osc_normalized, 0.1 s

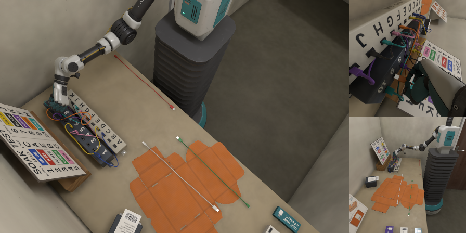R 684 -305 930, 80 -29 -53, 27 96 -11, 0, tips 18 38 106, 19 52 108, 7 45 65, -10 42 58, -22 41 53. Base. Camera 799 367 2041, -38 -16 -91, -60 79 11

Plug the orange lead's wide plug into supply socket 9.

[0.010, 0.006, -0.002, 0.000, 0.000, 0.000, 1.00, 0.000, 0.000, 0.000, 0.000, 0.000, 0.000, 0.000, 0.000, 0.000, 0.000, 0.000, 0.000, 0.000, 0.000, 0.000, 0.000, 0.000, 0.000]
